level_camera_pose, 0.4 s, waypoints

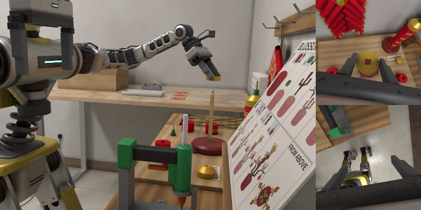R -206 38 530, 0 100 0, -33 0 -95, 110. L 212 98 1061, 54 76 -36, -56 0 -83, 55. Base. Camera 392, 0 20 98, 100 -2 0
R448510382500600500467500405110 L553524515554576464444500417055 B500500500

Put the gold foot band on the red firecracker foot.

L552524507562575479468500405049
